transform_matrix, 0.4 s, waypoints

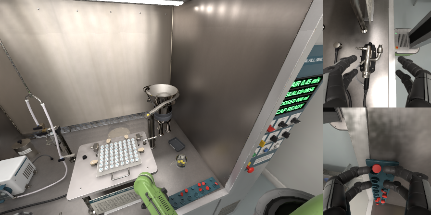R 407 -177 21, -15 -42 -90, 98 2 -17, 24, tips 18 -20 130, 18 20 131, -18 20 130, -18 -20 130. L 465 412 155, -1 -50 -87, -100 1 0, 94, tips 19 55 146, 18 -55 147, -18 -55 146, -18 55 146. Base. Head -21 31. Camera 117 -30 841, 80 -31 -52, -36 -93 0
right matrix: -0.092 0.985 -0.148 0.407 0.909 0.022 -0.415 -0.177 -0.406 -0.172 -0.898 0.021; gripper: 0.024; thumb: 0.018 -0.020 0.130; index: 0.018 0.020 0.131; middle: -0.018 0.020 0.130; ring: -0.018 -0.020 0.130
left matrix: -0.005 -1.000 -0.006 0.465 -0.865 0.007 -0.501 0.412 0.501 0.003 -0.865 0.155; gripper: 0.094; thumb: 0.019 0.055 0.146; index: 0.018 -0.055 0.147; middle: -0.018 -0.055 0.146; ring: -0.018 0.055 0.146
base: 0.000 0.000 0.000
head: -0.367 0.540

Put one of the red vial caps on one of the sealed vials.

right matrix: -0.092 0.985 -0.149 0.407 0.910 0.022 -0.415 -0.177 -0.405 -0.173 -0.898 0.021; gripper: 0.014; thumb: 0.018 -0.014 0.130; index: 0.018 0.015 0.131; middle: -0.018 0.015 0.130; ring: -0.018 -0.015 0.130
left matrix: -0.004 -1.000 -0.007 0.465 -0.865 0.007 -0.502 0.412 0.502 0.003 -0.865 0.155; middle: -0.018 -0.056 0.147
head: -0.365 0.541
